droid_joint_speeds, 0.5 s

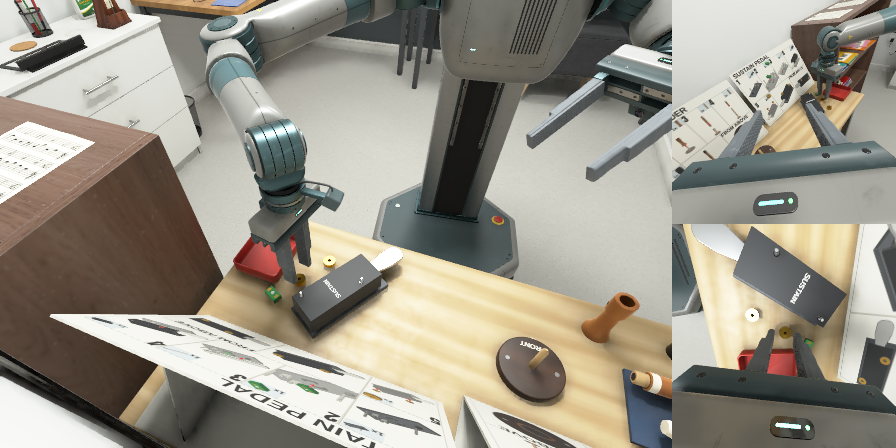R joints 78 48 -83 89 -99 86 -32, 670 -333 43, 5 2 -100, 95 -30 4, 35. L joints 52 28 -30 135 -127 83 19, 593 35 306, 61 -67 -42, -77 -63 -9, 80. Torso joints 601. Base. Camera 1035 -145 590, -65 -19 -73, -25 97 -3

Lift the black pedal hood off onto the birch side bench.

[-0.24, 0.64, 0.26, 0.80, -0.25, -0.63, 1.21, 0.73, 0.02, -0.40, -0.40, -0.34, -0.41, 0.16, 0.16, 0.37, 0.000, 0.000, 0.000, 0.000]
